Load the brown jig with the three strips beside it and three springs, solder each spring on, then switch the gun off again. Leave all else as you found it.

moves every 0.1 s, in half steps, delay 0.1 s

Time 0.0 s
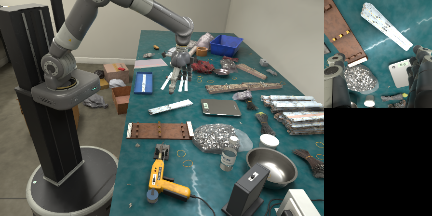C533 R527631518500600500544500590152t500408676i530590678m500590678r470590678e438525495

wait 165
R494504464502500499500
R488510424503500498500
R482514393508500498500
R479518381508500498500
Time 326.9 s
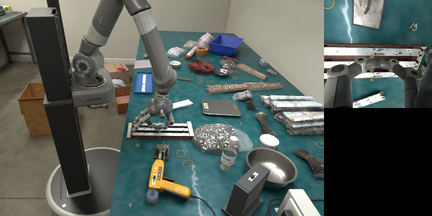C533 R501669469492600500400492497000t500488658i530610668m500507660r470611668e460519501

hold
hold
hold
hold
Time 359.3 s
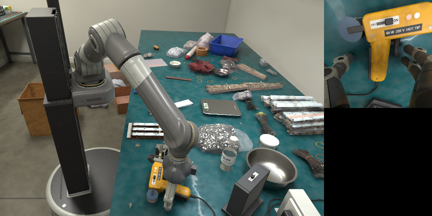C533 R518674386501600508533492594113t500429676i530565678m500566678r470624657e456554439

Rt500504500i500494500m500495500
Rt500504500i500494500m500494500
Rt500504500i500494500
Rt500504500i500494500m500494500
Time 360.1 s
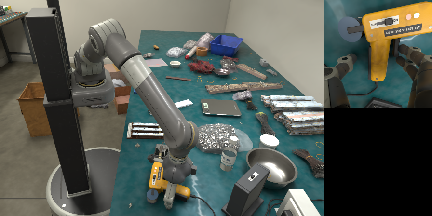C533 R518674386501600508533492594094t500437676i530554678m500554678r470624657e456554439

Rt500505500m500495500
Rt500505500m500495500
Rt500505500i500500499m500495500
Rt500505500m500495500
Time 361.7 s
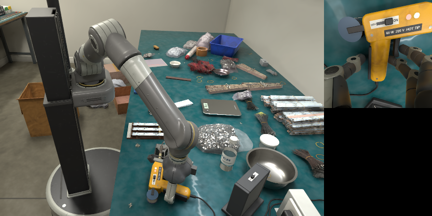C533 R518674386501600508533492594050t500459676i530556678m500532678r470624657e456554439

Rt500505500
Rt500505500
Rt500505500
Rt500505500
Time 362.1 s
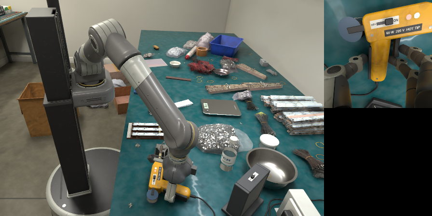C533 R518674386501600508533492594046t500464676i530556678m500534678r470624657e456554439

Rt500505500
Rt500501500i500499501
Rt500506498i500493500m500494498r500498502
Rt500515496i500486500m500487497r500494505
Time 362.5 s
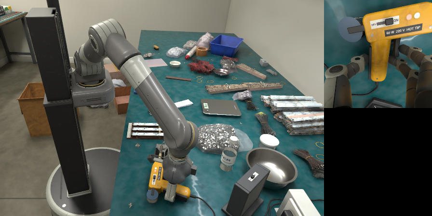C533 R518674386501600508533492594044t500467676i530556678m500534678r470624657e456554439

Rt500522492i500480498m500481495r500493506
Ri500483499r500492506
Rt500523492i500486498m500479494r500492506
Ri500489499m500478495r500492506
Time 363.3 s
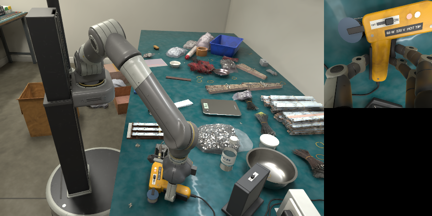C533 R518674386501600508533492594039t500470675i530546678m500533678r470607670e456554439

Rr500492504
R500488500r500493503
R500464500r500494502
R500444504497500499500
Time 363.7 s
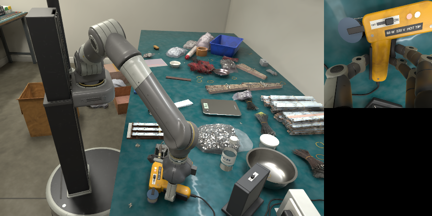C533 R518673386501600508533492594039t500471675i530546678m500533678r470597675e456553439

R500432512494498501500
R502428524485498502500
R505426543476496502500
R506426556469494501500
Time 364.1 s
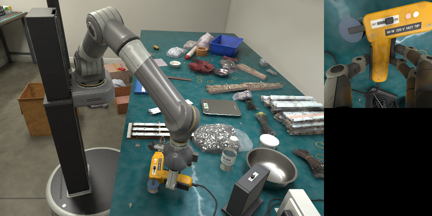C533 R518659389501600499532500595039t500471675i530546678m500534678r470594676e454539450

R505430562464494502500
R505436566464496502500
R506442572465494503500
R506448577463494504500
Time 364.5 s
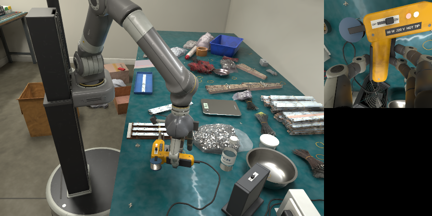C533 R520644403502596473528526593039t500471675i530546678m500534678r470594676e451522473

R504456578464494502500
R504470569470496500500
R502492545480498502500t500520493m500475493r500500501
R503506521489500504500
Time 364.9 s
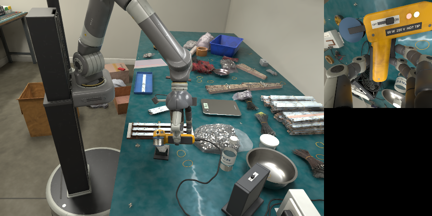C533 R521636418503587450524547585039t500471675i530546678m500534679r470595676e450516490

R502508508
hold
R498498501
hold
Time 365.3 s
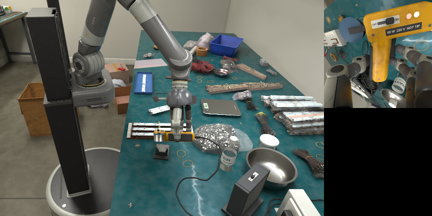C533 R521637419502585447524551583039t500471675i530546678m500534679r470595677e451516490

hold
hold
hold
hold
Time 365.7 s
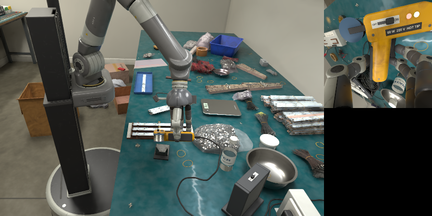C533 R521637419502585448524551583039t500471675i530546678m500534679r470595677e451516490

hold
hold
hold
hold
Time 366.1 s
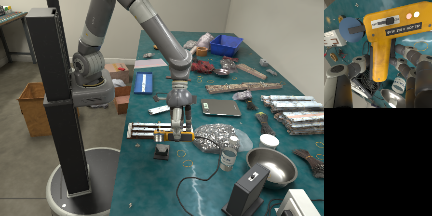C533 R521637419502585448524551583039t500471675i530546678m500534679r470595677e451516490

hold
hold
hold
hold
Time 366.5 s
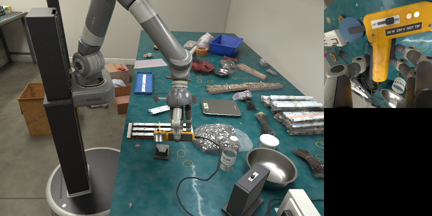C533 R521637419502585448524551583039t500471675i530546678m500534679r470595677e451516490

hold
hold
hold
hold
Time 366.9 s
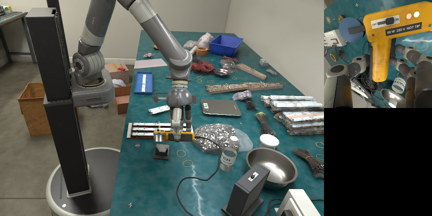C533 R521637419502585448524551583039t500471675i530546678m500534679r470595677e451516490

hold
hold
hold
hold
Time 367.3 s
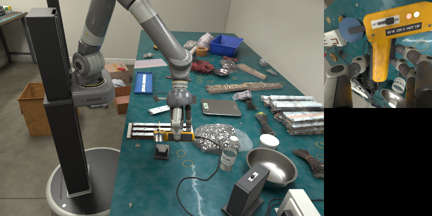C533 R521637419502585448524551583039t500471675i530546678m500534679r470595677e451516490

hold
hold
Rt500519494i500490498
hold
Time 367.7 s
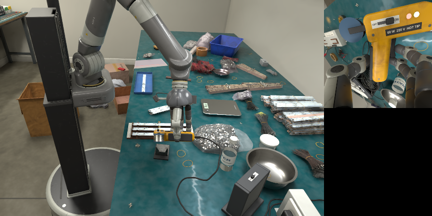C533 R521637419502585448524551583039t500471675i530546678m500534679r470595677e451516490

hold
hold
hold
hold
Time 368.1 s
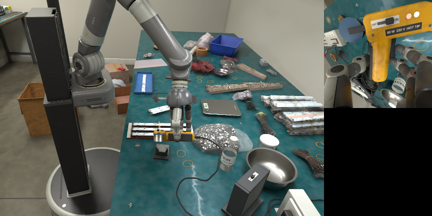C533 R521637419502585448524551583039t500471675i530546678m500534679r470595677e451516490

hold
hold
hold
hold
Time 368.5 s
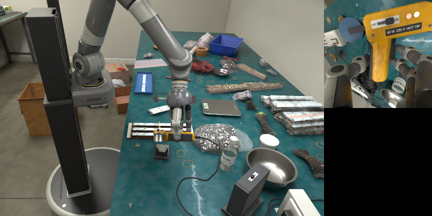C533 R521637419502585448524551583039t500471675i530546678m500534679r470595677e451516490

hold
hold
hold
hold
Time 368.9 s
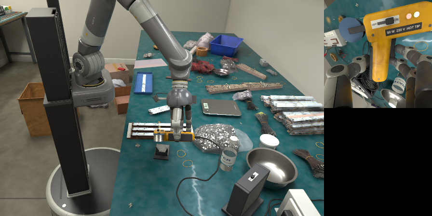C533 R521637419502585448524551583039t500471675i530546678m500534679r470595677e451516490

hold
hold
hold
hold
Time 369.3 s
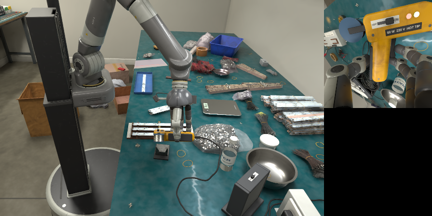C533 R521637419502585448524551583039t500471675i530546678m500534679r470595677e451516490

hold
hold
hold
hold
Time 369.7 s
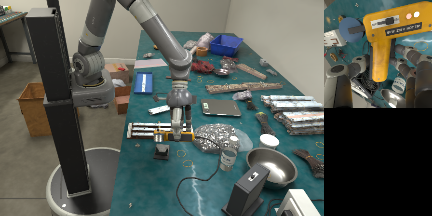C533 R521637419502585448524551583039t500471675i530546678m500534679r470595677e451516490

hold
hold
hold
hold
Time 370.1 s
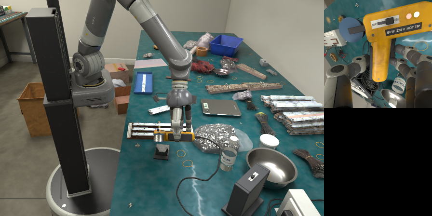C533 R521637419502585448524551583039t500471675i530546678m500534679r470595677e451516490

hold
hold
hold
hold
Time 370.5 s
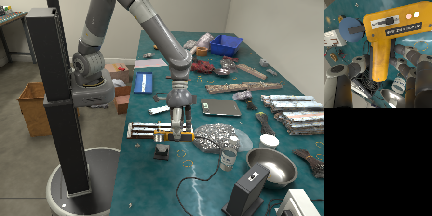C533 R521637419502585448524551583039t500471675i530546678m500534679r470595677e451516490

hold
hold
hold
hold
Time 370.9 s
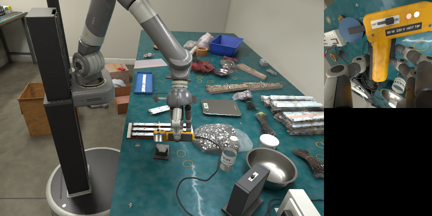C533 R521637419502585448524551583039t500471675i530546678m500534679r470595677e451516490

hold
hold
hold
hold
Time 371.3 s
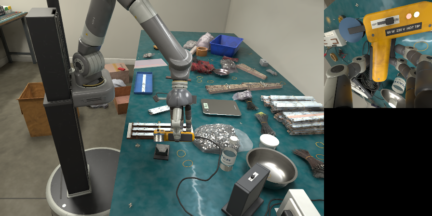C533 R521637419502585448524551583039t500471675i530546678m500534679r470595677e451516490

hold
hold
hold
hold
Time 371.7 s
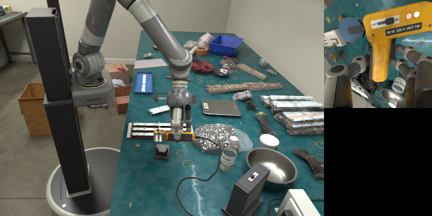C533 R521637419502585448524551583039t500471675i530546678m500534679r470595677e451516490

hold
hold
hold
hold
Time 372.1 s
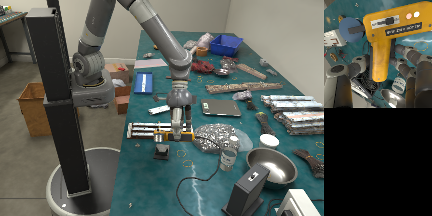C533 R521637419502585448524551583039t500471675i530546678m500534679r470595677e451516490

hold
hold
hold
hold
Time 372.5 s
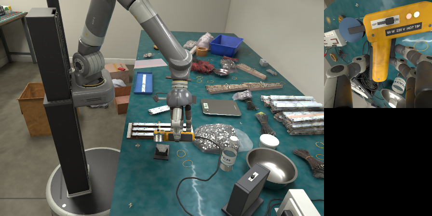C533 R521637419502585448524551583039t500471675i530546678m500534679r470595677e451516490

hold
hold
hold
hold
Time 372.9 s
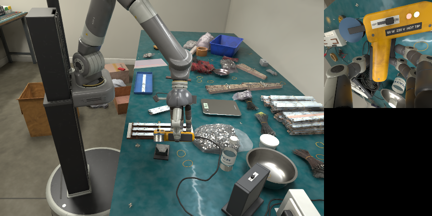C533 R521637419502585448524551583039t500471675i530546678m500534679r470595677e451516490

hold
Rt500518495m500475492
hold
hold
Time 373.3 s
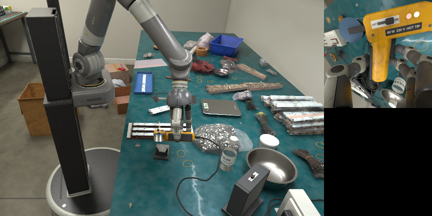C533 R521637419502585448524551583039t500471676i530546678m500533678r470595677e451516490

R497500499
R495504498
R494508497
R495508498
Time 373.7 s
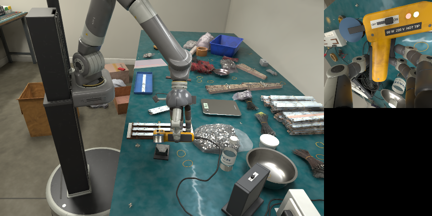C533 R520638419502585448524551583039t500471676i530545678m500533678r470595677e451517490

R497504499
R498500501
hold
hold
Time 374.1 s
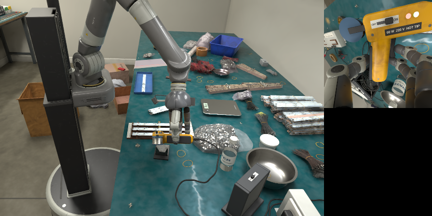C533 R519639419501585448524551583039t500471676i530545678m500533678r470595677e451517490

hold
hold
hold
hold
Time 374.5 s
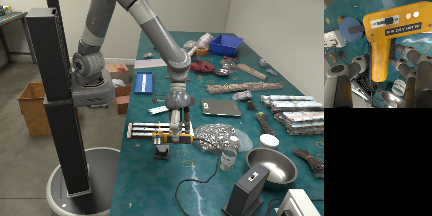C533 R520639419502585448524551583039t500471676i530545678m500533678r470595677e451517490

hold
hold
hold
hold
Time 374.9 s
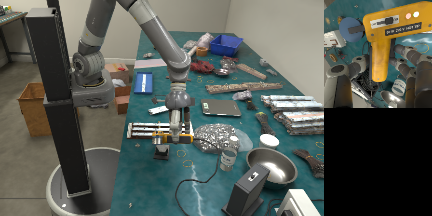C533 R520639419502585448524551583039t500471676i530545678m500533678r470595677e451517490

hold
hold
hold
hold
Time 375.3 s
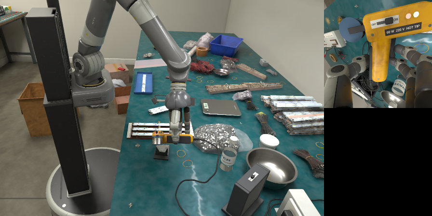C533 R520639419502585448524551583039t500471676i530545678m500533678r470595677e451517490

hold
hold
hold
hold
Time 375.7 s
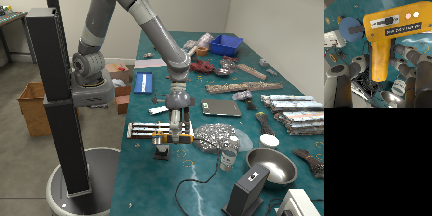C533 R520639419502585448524551583039t500471676i530545678m500533678r470595677e451517490

hold
hold
hold
hold
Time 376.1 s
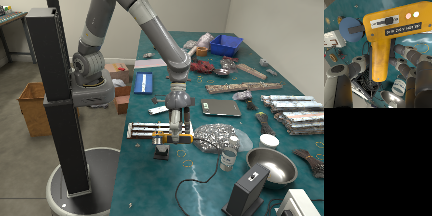C533 R520639419502585448524551583039t500471676i530545678m500533678r470595677e451517490

hold
hold
hold
hold
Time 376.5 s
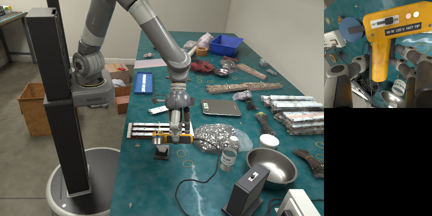C533 R520639419502585448524551583039t500471676i530545678m500533678r470595677e451517490

hold
hold
hold
hold
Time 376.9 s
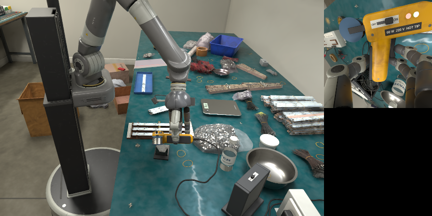C533 R520639419502585448524551583039t500471676i530545678m500533678r470595677e451517490

hold
hold
hold
hold
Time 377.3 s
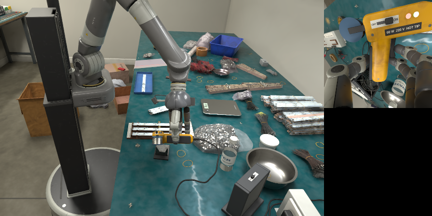C533 R520639419502585448524551583039t500471676i530545678m500533678r470595677e451517490

hold
hold
hold
hold
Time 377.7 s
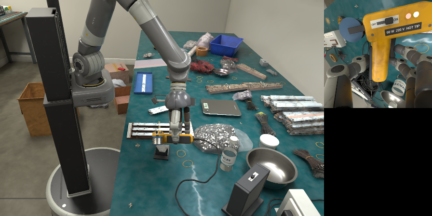C533 R520639419502585448524551583039t500471676i530545678m500533678r470595677e451517490

hold
hold
hold
hold
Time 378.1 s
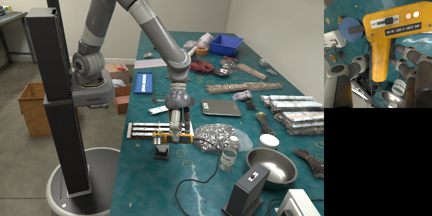C533 R520639419502585448524551583039t500471676i530545678m500533678r470595677e451517490

hold
hold
hold
hold
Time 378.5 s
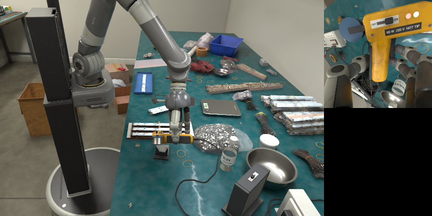C533 R520639419502585448524551583039t500471676i530545678m500533678r470595677e451517490

hold
hold
hold
hold
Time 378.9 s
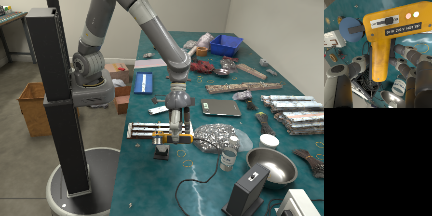C533 R520639419502585448524551583039t500471676i530545678m500533678r470595677e451517490

hold
hold
hold
hold
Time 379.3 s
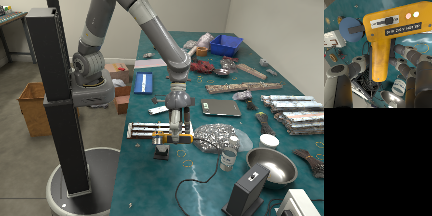C533 R520639419502585448524551583039t500471676i530545678m500533678r470595677e451517490

hold
hold
hold
hold
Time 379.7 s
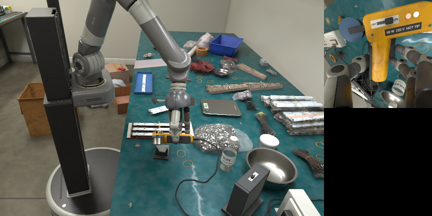C533 R520639419502585448524551583039t500471676i530545678m500533678r470595677e451517490

hold
hold
hold
hold
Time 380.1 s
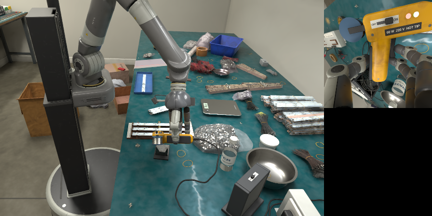C533 R520639419502585448524551583039t500471676i530545678m500533678r470595677e451517490

hold
hold
hold
hold
